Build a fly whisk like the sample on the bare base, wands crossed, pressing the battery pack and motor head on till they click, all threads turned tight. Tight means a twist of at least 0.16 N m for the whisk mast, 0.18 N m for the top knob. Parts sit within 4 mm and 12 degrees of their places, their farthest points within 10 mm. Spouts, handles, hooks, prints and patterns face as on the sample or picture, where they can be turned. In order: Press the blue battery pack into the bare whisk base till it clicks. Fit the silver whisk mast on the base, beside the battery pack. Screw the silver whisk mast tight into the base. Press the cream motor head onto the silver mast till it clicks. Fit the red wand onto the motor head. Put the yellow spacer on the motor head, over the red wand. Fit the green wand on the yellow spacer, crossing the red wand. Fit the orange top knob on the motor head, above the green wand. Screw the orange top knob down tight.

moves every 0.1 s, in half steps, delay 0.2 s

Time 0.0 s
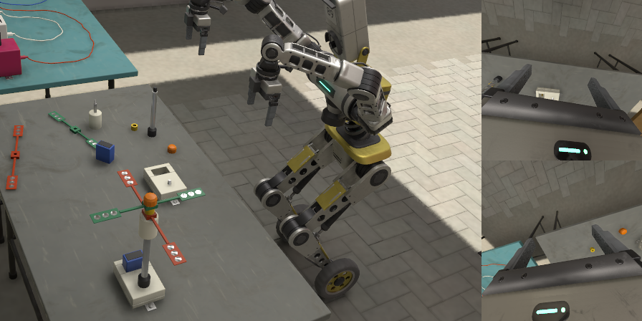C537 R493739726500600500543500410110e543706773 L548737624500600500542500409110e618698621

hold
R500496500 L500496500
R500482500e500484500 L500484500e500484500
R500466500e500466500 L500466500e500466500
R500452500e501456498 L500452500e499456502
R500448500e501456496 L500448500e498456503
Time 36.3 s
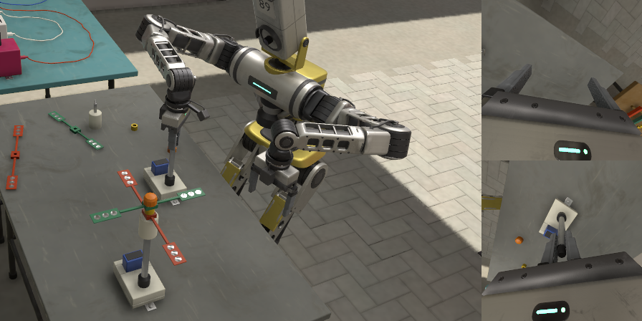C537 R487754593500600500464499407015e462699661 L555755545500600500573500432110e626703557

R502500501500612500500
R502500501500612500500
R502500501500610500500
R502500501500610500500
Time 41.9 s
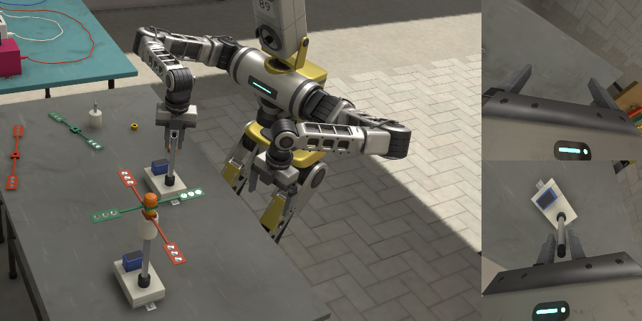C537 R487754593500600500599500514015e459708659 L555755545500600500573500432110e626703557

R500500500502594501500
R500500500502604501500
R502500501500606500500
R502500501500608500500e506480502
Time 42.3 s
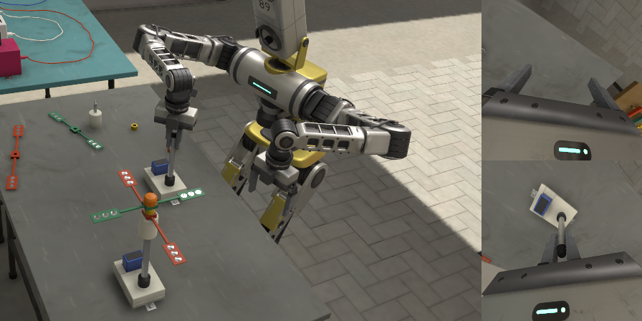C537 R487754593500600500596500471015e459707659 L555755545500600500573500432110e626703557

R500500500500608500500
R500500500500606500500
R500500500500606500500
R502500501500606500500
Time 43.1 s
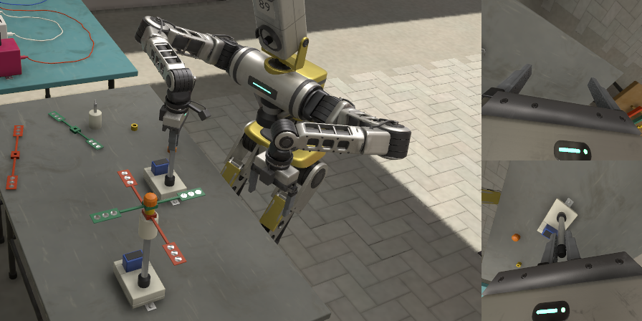C537 R487755593500600499462499407015e462699661 L555755545500600500573500432110e626703557

R502500501501606498500
R502500501501606498500e512476501
R502500501500608500500
R502500501500608500500
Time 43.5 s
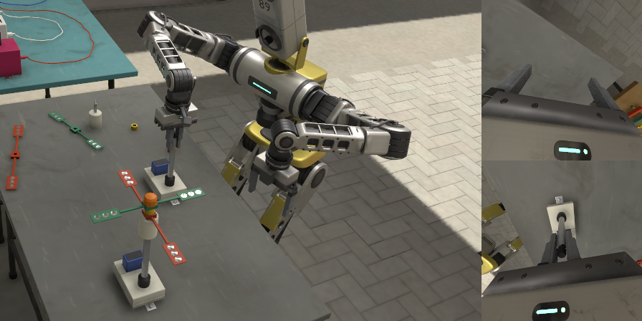C537 R487755593500600500412500452015e463697661 L555755545500600500573500432110e626703557

R502500501500606500500
R502500501500606500500
R502500501500606500500e516476502
R503500500500606500500
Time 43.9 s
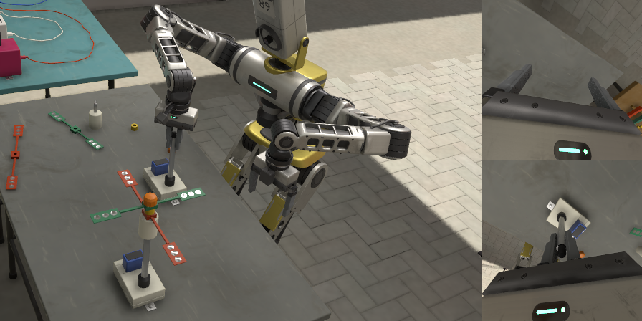C537 R487755593500600500404500528015e465692661 L555755545500600500573500432110e626703557

R503500500500606500500
R502500501500606500500
R502500501500608500500e523472502
R502500501500608500500
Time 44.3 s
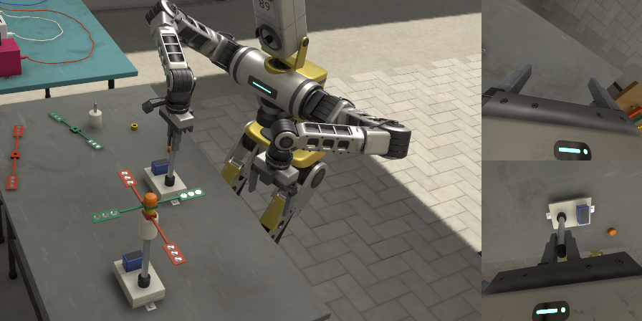C537 R487755593500600500460500592015e470686662 L555755545500600500573500432110e626703557

R503500500500602500500
R503500500500584500500
R503500500500562500500
R503500500500534500500
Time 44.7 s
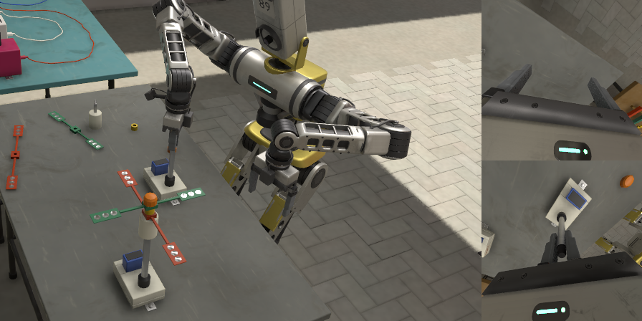C537 R487755593500600500526500596015e474682662 L555755545500600500573500432110e626703557

hold
hold
R502500501500476500513
R502500501500450500500
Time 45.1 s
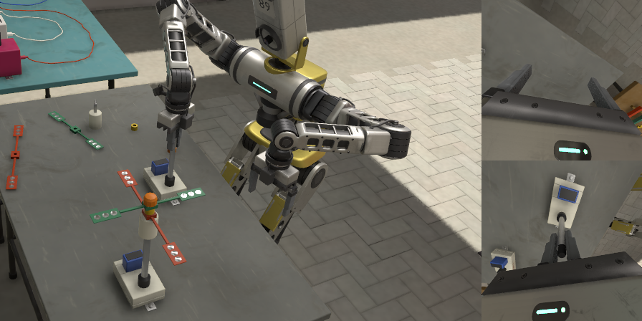C537 R487755593500600500553500585015e476680661 L555755545500600500573500432110e626703557

R500500500500420500500
R498500499500400500500
R498498499500390500500
R500500500500388500500e482522502
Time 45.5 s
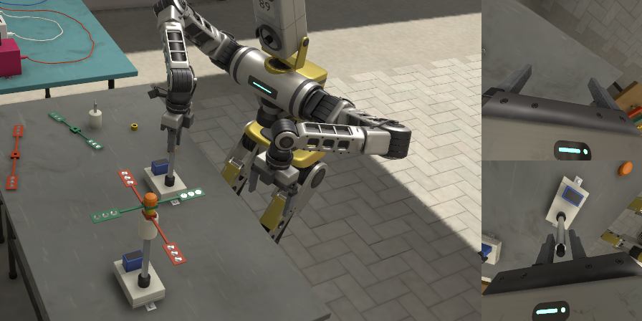C537 R488755593500600500523500597028e473682662 L555755545500600500573500432110e626703557

R500500500500388500500
R500500500500388500500
R498500499500388500500
R500500500500388500500
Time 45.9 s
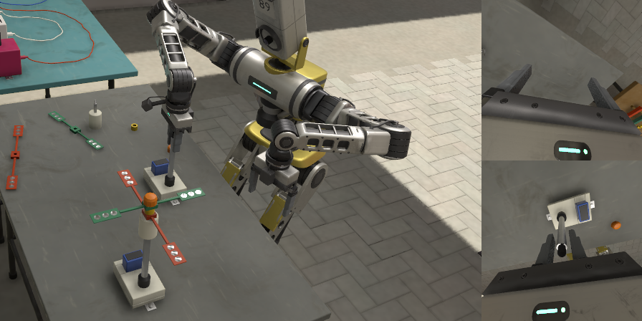C537 R488755593500600500445500583028e469687662 L555755545500600500573500432110e626703557

R500500500500388500500e486520500
R500500500500388500500
R500500500500388500500
R500502500500392500500
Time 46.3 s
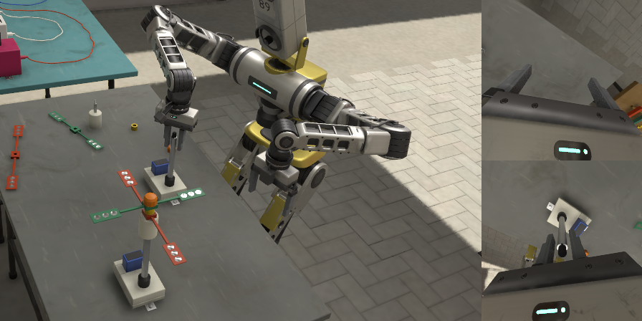C537 R488755593500600500401500516028e465693661 L555755545500600500573500432110e626703557

R500500500500412500500
R500500500500438500472
R500500500500486500500e502498501
R502500501501532498500
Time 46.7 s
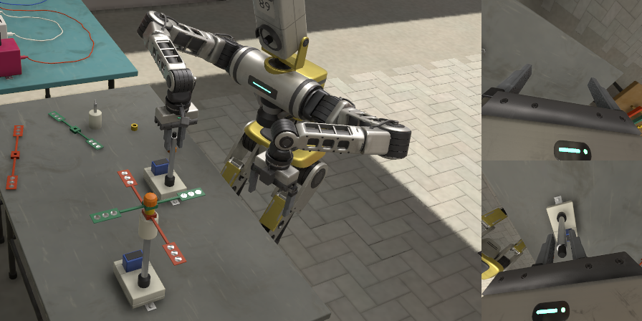C537 R487755593500600500417500445028e462697661 L555755545500600500573500432110e626703557

R502502501500570500500
R502502501500594500500
R502502501500604500500e512478501
R502502501500606500500
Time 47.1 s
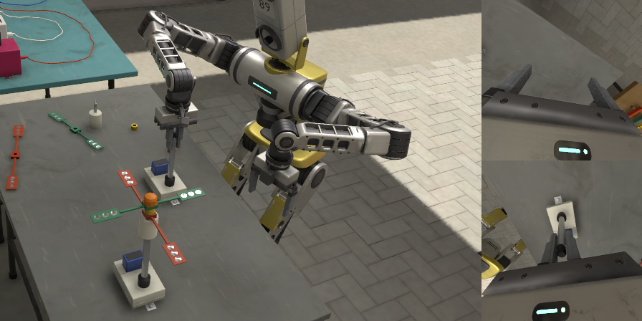C537 R487755593500600500410499457015e463696661 L555755545500600500573500432110e626703557

R502502501500604500500
R502502501500604500500
R502500501500606500500e516474502
R503500500500606500500
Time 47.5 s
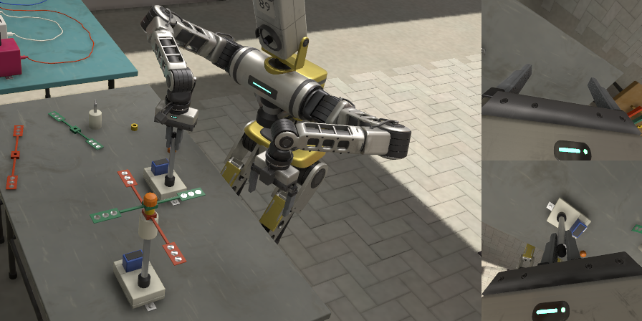C537 R487755593500600500405500532015e465692661 L555755545500600500573500432110e626703557

R503500500500606500500
R502500501500606500500
R502500501500606500500e523472502
R503500500500602500500
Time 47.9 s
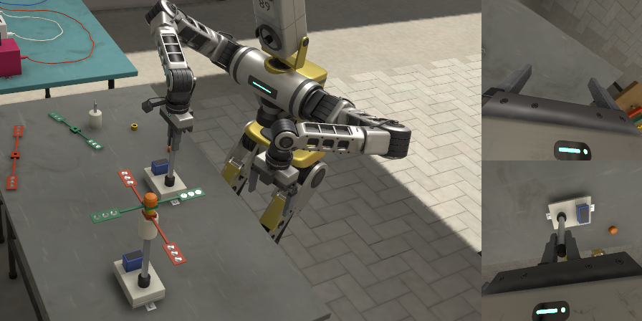C537 R487755593500600500463500593015e470686662 L555755545500600500573500432110e626703557

R500500500500586500500
R497500500500564500500
R497500500500536500500
R499500502500516500500
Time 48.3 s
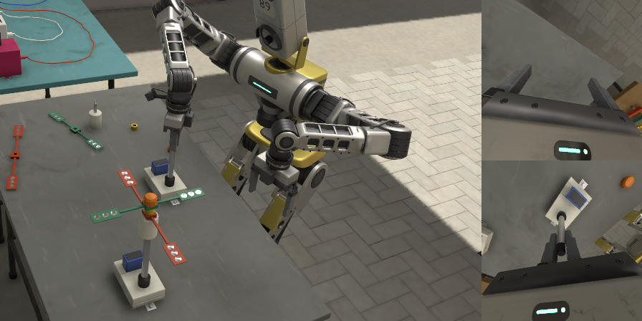C537 R488755593500600500522500598016e473682662 L555755545500600500573500432110e626703557

hold
hold
R499500502500502500519
hold
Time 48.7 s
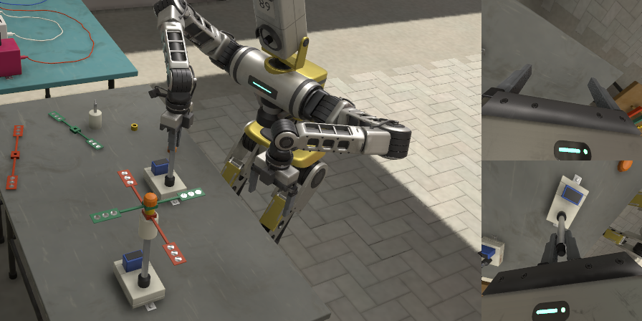C537 R488755593500600500536500593015e474681662 L555755545500600500573500432110e626703557

hold
hold
hold
hold
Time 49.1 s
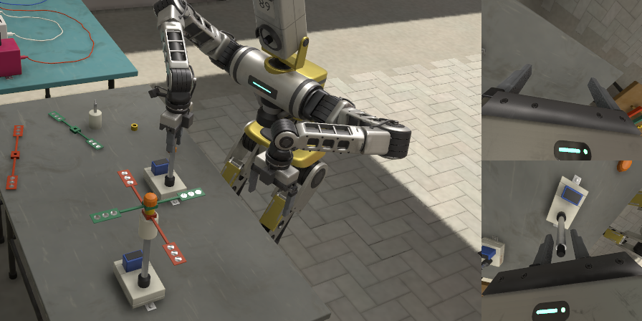C537 R488755593500600500537500593034e474681662 L555755545500600500573500432110e626703557

R500498500
R500492500
R500480500
R500466500
R500450500
R499440502
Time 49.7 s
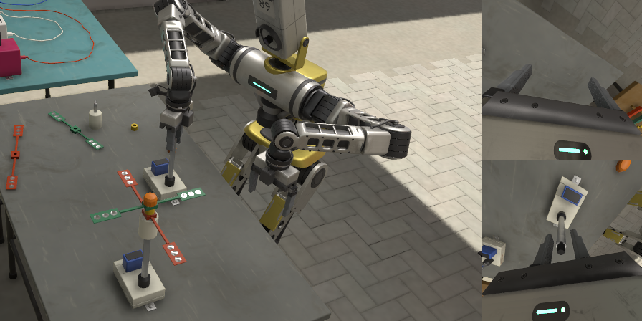C537 R488753593500600500537500593034e474681662 L555755545500600500573500432110e626703557

R490442510
R479454522500502500500
R465474539500504500500
R449494555502504501532
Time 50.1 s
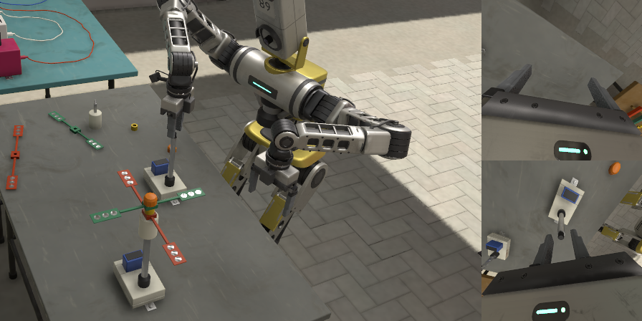C537 R487741594500600500537500593034e475677665 L555755545500600500573500432110e626703557

R435512571
R425526582500504500500
R423530585500506500500e449528586
R423532585e444546585
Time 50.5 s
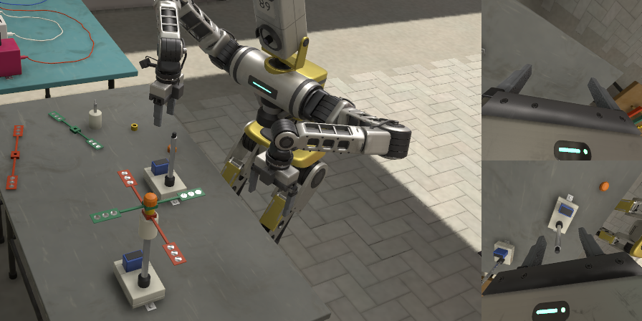C537 R475740607500600500539500592066e467677681 L555755545500600500573500432110e626703557

R421532586502504501500e449556586
R421532586500504500500e455562588
R421532586500506500500e467560584
R423532585e475560580
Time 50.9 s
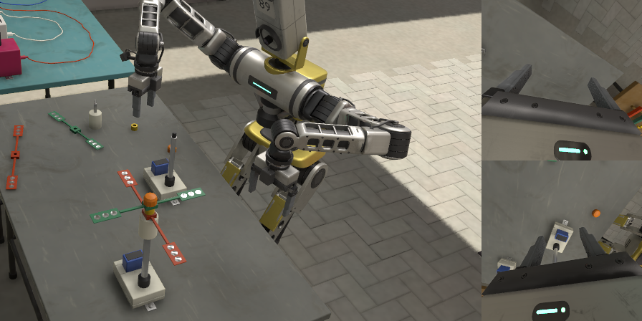C537 R460746623500600500542500591066e458685695 L555755545500600500573500432110e626703557

R423530585502504501500e483562576
R421530586502506501500
R421532586
R423532585500504500500
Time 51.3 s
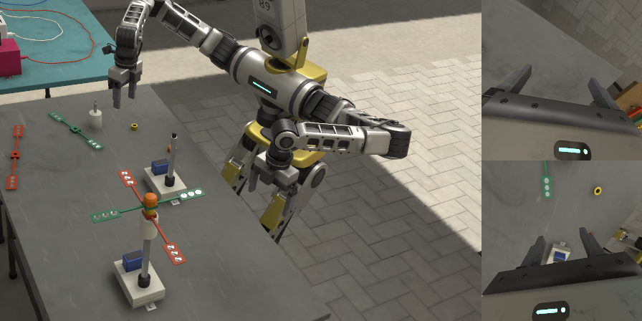C537 R443752642500600499545501589066e452698713 L555755545500600500573500432110e626703557

R426534580500504500500e505552552
R432536575502504501500
R446536559502504501500
R460534543
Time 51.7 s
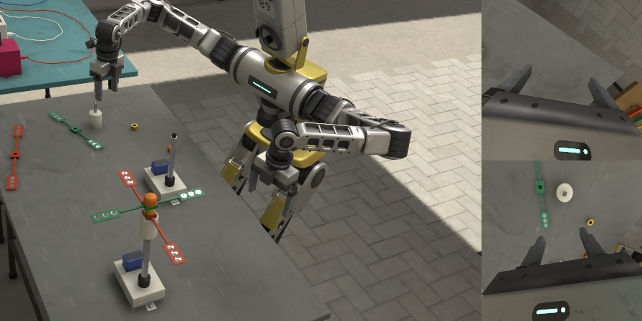C537 R427759660500600499548501588066e453710727 L555755545500600500573500432110e626703557

R477530525
R489522512
R495512504
hold
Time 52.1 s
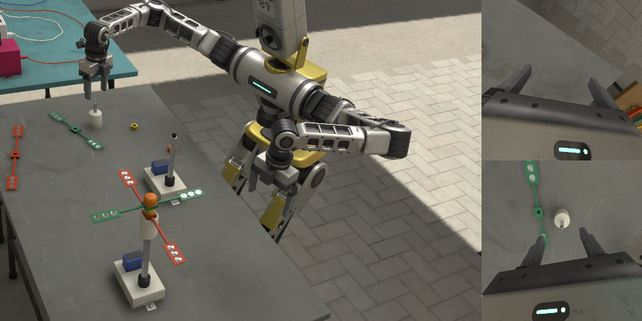C537 R418767669500600500550500587066e454715732 L555755545500600500573500432110e626703557

Re498508499
R501500498
R501500498500502500500
hold
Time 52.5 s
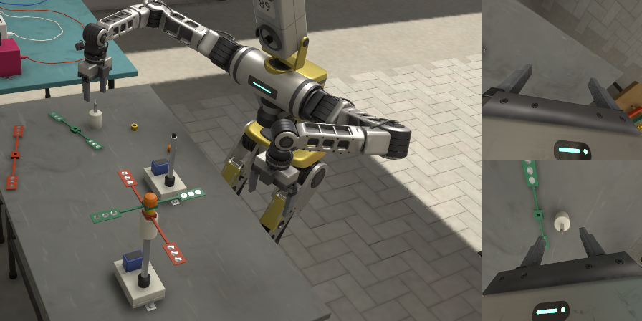C537 R417768670500600500550500587066e454716732 L555755545500600500573500432110e626703557

R500500500
R500500500
R500502500
R500508500
R500520500
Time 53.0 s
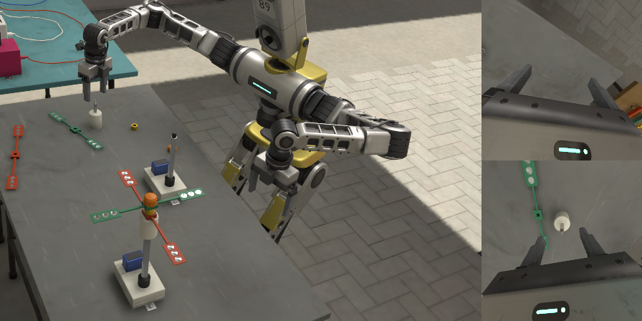C537 R417768670500600500550500586066e454717732 L555755545500600500573500432110e626703557

R500540500
R500556500
R500564500500498500500
R502564501
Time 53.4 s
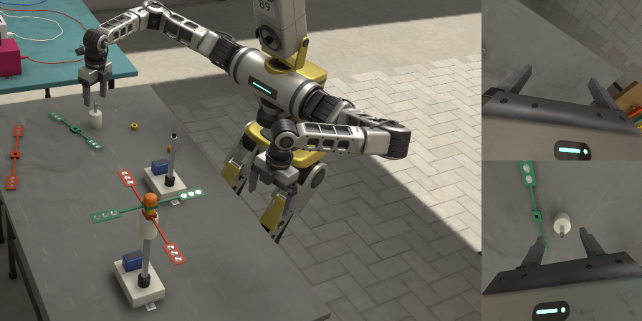C537 R417774670500600500550500586066e454718732 L555755545500600500573500432110e626703557

R502558501
R500546500
R500530500
R500516500500500500460
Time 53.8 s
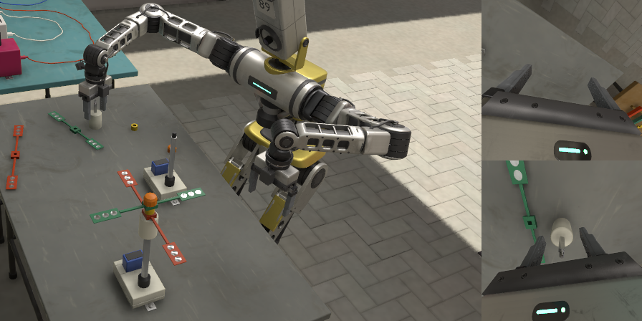C537 R417787670500600500550500587066e453721732 L555755545500600500573500432110e626703557

R500506500500500500460
R500502500500500500460
R500500500500500500460
hold
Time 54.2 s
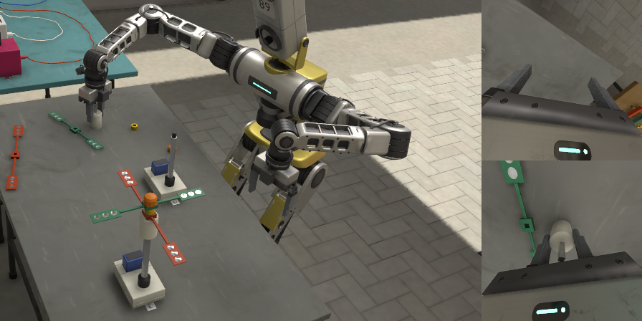C537 R417790670500600500550500587041e453722731 L555755545500600500573500432110e626703557

R500496500
R500490500
R502474497
R507458493
R517442480
R529434466
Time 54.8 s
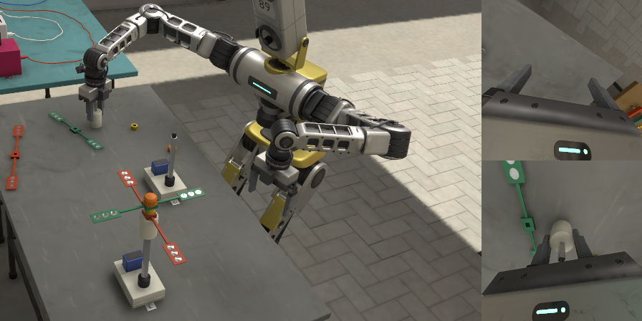C537 R417788670500600500550500587041e453721732 L555755545500600500573500432110e626703557

R546434449
R559438434
R568440425501498498500
R571442421
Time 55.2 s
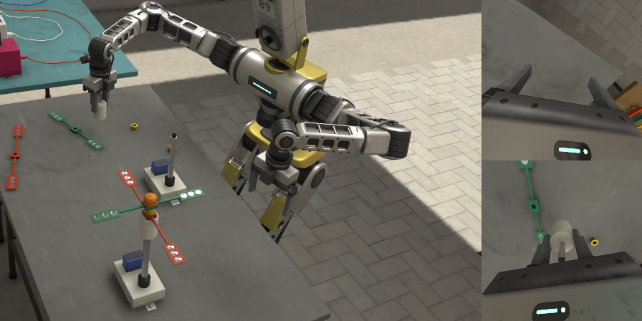C537 R425773661500600500550500587041e452716727 L555755545500600500573500432110e626703557

R574444420500498500500
R574444420
R571444421e498452430
R571444421e504448425
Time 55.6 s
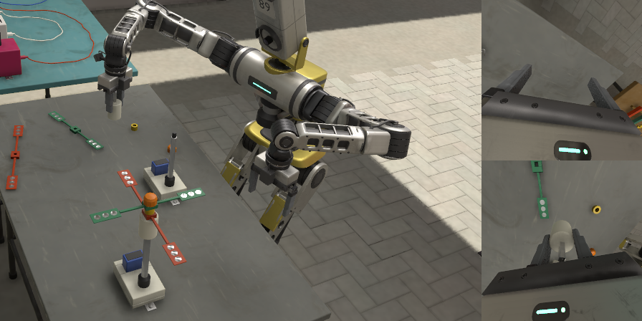C537 R439762647500600500549500587041e449710718 L555755545500600500573500432110e626703557

R571442421498498499500e511450422
R571444421
R571444421
R574444420
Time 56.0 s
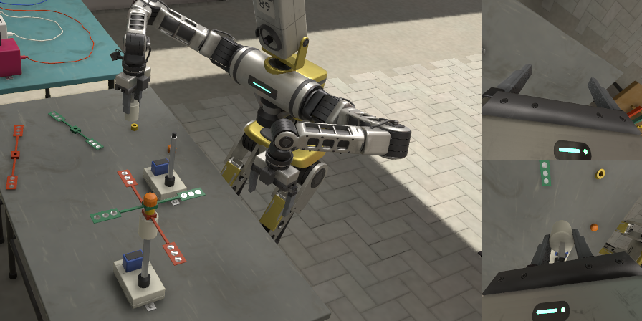C537 R454750630500600501548500588041e450700701 L555755545500600500573500432110e626703557

R574442420500498500500
R571444421
R570448422
R567452427
